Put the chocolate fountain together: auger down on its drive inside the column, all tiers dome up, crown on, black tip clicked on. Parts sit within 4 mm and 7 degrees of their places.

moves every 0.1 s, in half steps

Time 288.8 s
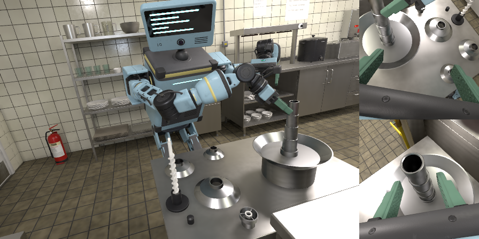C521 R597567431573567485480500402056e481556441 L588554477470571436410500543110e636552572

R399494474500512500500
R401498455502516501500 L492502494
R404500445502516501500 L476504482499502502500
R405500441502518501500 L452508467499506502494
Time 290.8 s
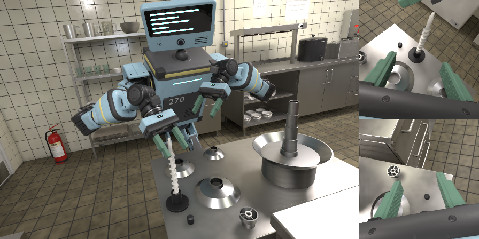C521 R490574379547569445423501436056e399562440 L512564424446565447429499571072e596565495

R404554491502520501500 L413512439498510503500
R405558496500518500500 L413512439498510503496
R406560499500518500500 L415512441498510503500
R407560500500518503500 L426510449498510503500
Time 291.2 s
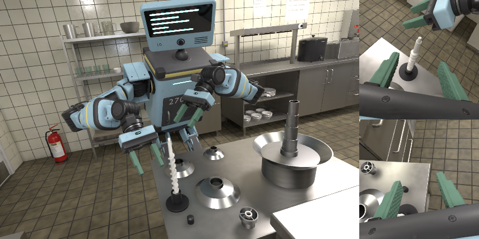C521 R469586377538570439415501448056e384562451 L493567411441564451435499576063e578562486

R410558503502518501500 L444508461499508502500
R423550502502516501500 L469506474499504502500
R442540501500512500500 L488502489
R464526501 L500500497499500502497
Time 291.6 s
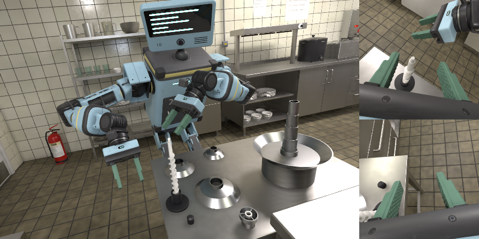C521 R454596377531570436410501457056e375559459 L485568405439563453438499579063e569561483

R484510501 L503500500500500500497
hold
R500500500502502501500
hold
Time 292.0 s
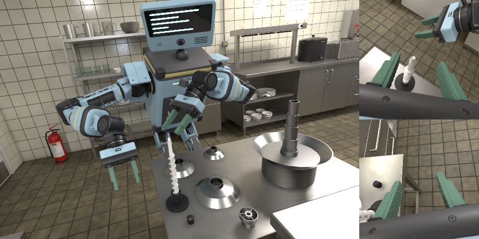C521 R451599377530571436409501459056e374558460 L485568405439563453438499579060e569561483

hold
hold
L495514494500500500492
L491530488498500499478
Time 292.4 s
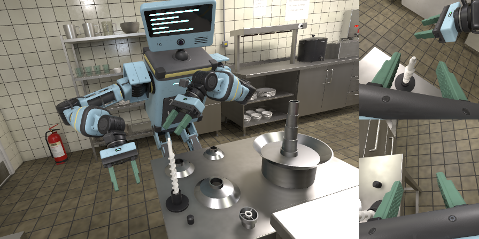C521 R451598377530571436409501459056e374558460 L485569404439563452438500579052e568561483

L488546483
L487552480498500499490
L487548480
L488538486
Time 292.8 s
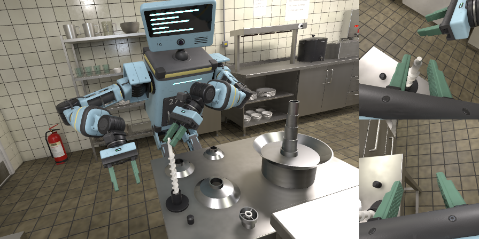C521 R451599377530571436409501459056e374558460 L482579400439563452439501579029e564565483

L493522492501498498500
hold
hold
L502500501500500500471
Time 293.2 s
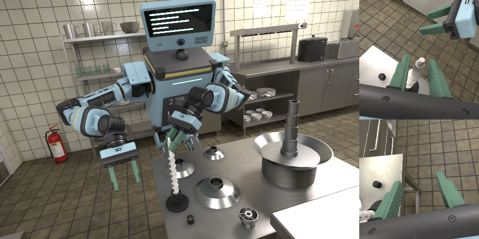C521 R451598377530571436409501459056e374558460 L481582399440564452438501578029e563565483

hold
hold
hold
hold
hold
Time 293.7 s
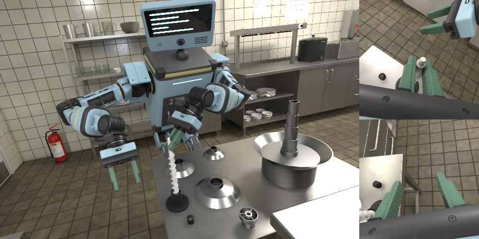C521 R451599377530571436409501459056e374558460 L482582400440564452438501578012e563565483

L500478500
L500456500
L500434500
L500426500500498500500
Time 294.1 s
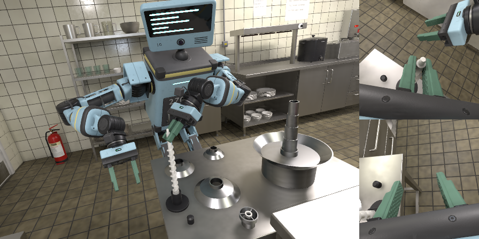C521 R451599377530571436409501459056e374558460 L482572399440564452438501578012e563561482

L509412502500488500500
L523406502499476502500
L554412508497470500500
L579426515500470500500
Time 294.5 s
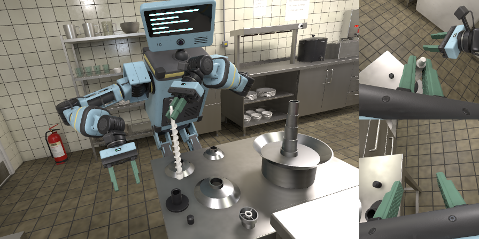C521 R451599377530571436409501459056e374558460 L487555400448563443427501568012e567550482

L594436518500472500500
L596440519500472500500
L597442521500472500500
L597442521501472498500
